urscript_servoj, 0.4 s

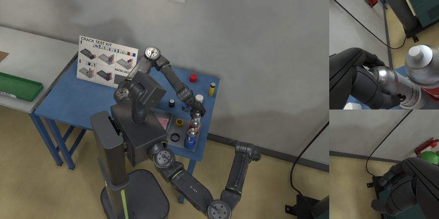R joints 100 83 -86 120 75 -71 40, 480 -348 212, 1 0 -100, 100 0 1, 27, tips 13 20 104, 17 59 105, 3 59 105, -10 59 102, -23 61 92. L joints 105 38 -110 126 57 -59 74, 458 43 124, 0 0 -100, -90 45 0, 46, tips 13 -9 105, 18 -68 106, 4 -68 105, -10 -61 102, -23 -62 91. Torso joints 696. Base. Camera -258 -655 1356, 36 52 -78, 86 -50 6
servoj([1.7422, 1.4449, -1.5053, 2.0887, 1.3025, -1.2472, 0.6901]) # right
rq_move(171) # right
set_thumb([0.013, 0.020, 0.104]) # right
set_index([0.017, 0.059, 0.105]) # right
set_middle([0.003, 0.059, 0.105]) # right
set_ring([-0.010, 0.059, 0.102]) # right
set_little([-0.023, 0.061, 0.092]) # right
servoj([1.8365, 0.6631, -1.9118, 2.1978, 0.9969, -1.0375, 1.2880]) # left
rq_move(110) # left
set_thumb([0.013, -0.009, 0.105]) # left
set_index([0.018, -0.068, 0.106]) # left
set_middle([0.004, -0.068, 0.105]) # left
set_ring([-0.010, -0.061, 0.102]) # left
set_little([-0.023, -0.062, 0.091]) # left
set_torso([0.696])
set_base([0.000, 0.000, 0.0000])

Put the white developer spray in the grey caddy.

rq_move(170) # right
servoj([1.8354, 0.6635, -1.9127, 2.1976, 0.9960, -1.0369, 1.2878]) # left
rq_move(70) # left
set_thumb([0.013, -0.001, 0.104]) # left
set_index([0.019, -0.075, 0.106]) # left
set_middle([0.004, -0.076, 0.105]) # left
set_ring([-0.011, -0.070, 0.102]) # left
set_little([-0.023, -0.071, 0.092]) # left
set_base([0.000, 0.000, 0.0001])
